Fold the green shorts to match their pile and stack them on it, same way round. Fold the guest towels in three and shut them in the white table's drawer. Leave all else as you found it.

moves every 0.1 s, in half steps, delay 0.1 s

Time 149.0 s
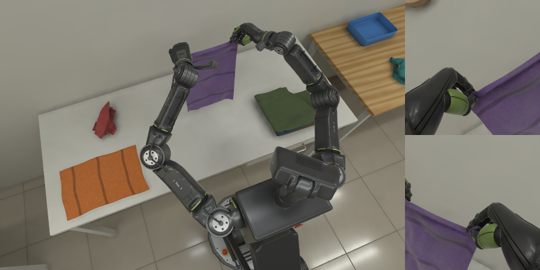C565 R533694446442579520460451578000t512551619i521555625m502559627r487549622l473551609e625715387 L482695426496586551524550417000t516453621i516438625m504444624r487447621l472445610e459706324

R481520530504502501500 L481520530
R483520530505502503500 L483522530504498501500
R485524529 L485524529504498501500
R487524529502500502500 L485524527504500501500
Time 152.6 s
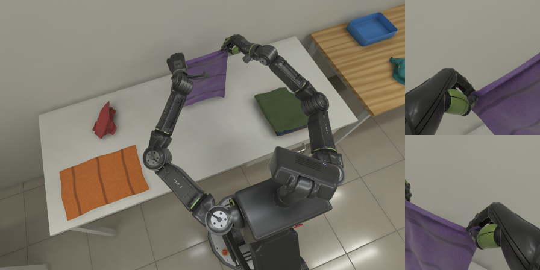C565 R527721459441577524462447576000t512551619i521555625m502559627r487549622l473551609e621730388 L476722439494583555524555420000t516453621i516438625m504444624r487447621l472445610e457722327

R515534461494498499500 L513536463493500497500
R515534461494498499500 L513534463493500497500e482514479
R515534461495500497500 L515536461495500497500e482512479
R515534461495500497500 L515536461493500497500
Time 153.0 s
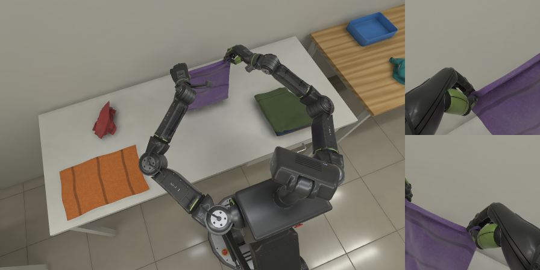C565 R530729451442579520461451578000t512551619i521555625m502559627r487549622l473551609e628735387 L479730431495586551525551418000t516453621i516438625m504444624r487447621l472445610e453726322

R515536461493500497500 L515534461
R513534461493500497500 L515534463494500499500
R513534463493500497500 L513536463493500497500
R515534461493498497500 L513534463493500497500t504470481
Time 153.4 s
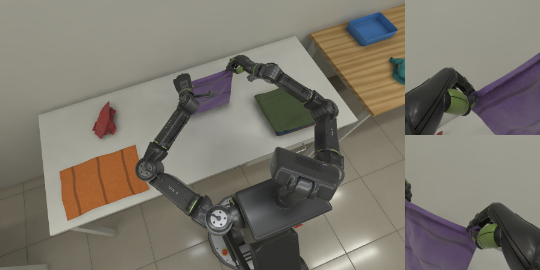C565 R533737443443580518460454580000t512551619i521555625m502559627r487549622l473551609e634740386 L482738423496588548526547416000t516453621i516438625m504444624r487447621l472445610e449729318

R515534461 L515534461493500497500
R515534461496500499500 L517534460
R515534461493500497500e524510489 L515534461496500499500
R515534461493500497500 L513534461493500497500
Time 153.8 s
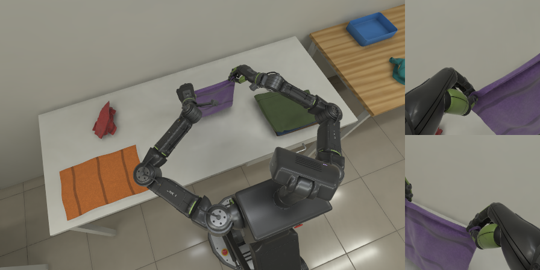C565 R536745435444582515460458581000t512551619i521555625m502559627r487549622l473551609e640744383 L485746415498589545526544414000t516453621i516438625m504444624r487447621l472445610e446733314

R515534461493500497500 L513534463493500497500
R515536461493500497500 L515536463493502497500
R515532461 L515534461494500499500
R515534461495500497500 L515532461494500499500
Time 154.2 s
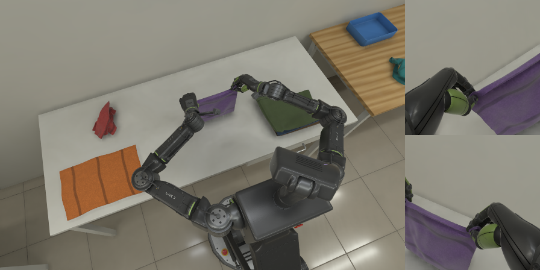C565 R539753427445583511459462583000t512551619i521555625m502559627r487549622l473551609e645747381 L488754407499591541527540412000t517453621i516438625m504444624r487447621l472445610e444736310

R515532461493500497500 L515532463493500497500
R515534463491500498500 L515534463493500497500e493508485
R515534461491498498500 L515534461493500497500
R515534461493498497500 L513534461491500498500
